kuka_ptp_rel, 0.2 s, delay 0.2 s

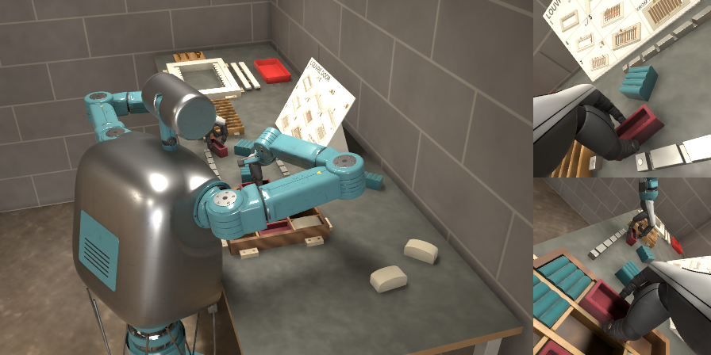R joints 114 31 -94 125 74 -56 40, 432 5 64, 0 0 -100, 49 87 0, 26, tips 15 18 124, 15 73 126, 7 45 63. L joints 106 75 -92 111 72 -57 31, 559 348 35, 0 0 -100, -98 19 0, 18, tips 15 -23 124, 15 -67 125, 7 -44 74. Torso joints 175. Base. Camera -568 -1072 978, 60 61 -52, 71 -70 -2

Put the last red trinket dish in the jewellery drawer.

R: GRIP(30.1)
R: SET_thumb({thumb_x -0.1, thumb_y -2.0, thumb_z 0.2})
R: SET_index({index_x -0.2, index_y 1.9, index_z 0.3})
L: PTP_REL {A1 1.51, A2 -0.31, A3 1.80, A4 1.16, A5 4.71, A6 -1.51, A7 -4.65}
L: GRIP(1.2)
L: SET_middle({middle_x 0.1, middle_y -0.1, middle_z -2.4})
